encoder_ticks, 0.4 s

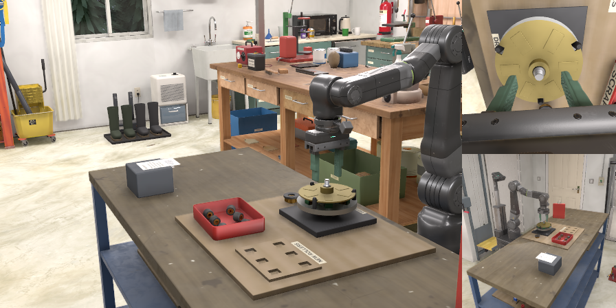R joints -12 13 84 0 83 -86, 466 21 1221, 0 0 -100, 99 14 0, 62. Torso joints 527. Base. Camera 1196 1336 1705, -32 -91 -27, -94 34 -3
1910,2196,3002,2048,2990,1070,62,527,0,0,2048

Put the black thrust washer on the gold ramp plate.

2003,2211,2973,2049,3005,945,62,527,0,0,2048
